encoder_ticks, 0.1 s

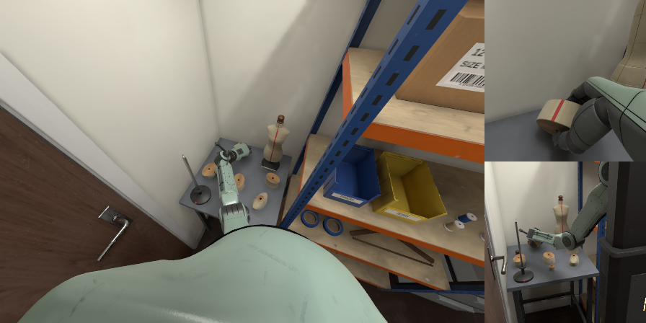R joints -33 29 57 -53 -53 107, 762 296 51, 51 24 -83, 69 -69 22, 40, tips 20 26 148, 27 85 150, 5 86 149, -17 85 146. Torso joints 613. Base. Head 21 52. Camera 100 27 866, 57 22 -79, 36 -93 0
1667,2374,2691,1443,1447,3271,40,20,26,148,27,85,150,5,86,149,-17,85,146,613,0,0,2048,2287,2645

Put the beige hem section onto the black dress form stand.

1664,2358,2702,1392,1476,3213,25,22,53,141,26,66,145,5,80,147,-16,82,145,613,0,0,2048,2287,2645
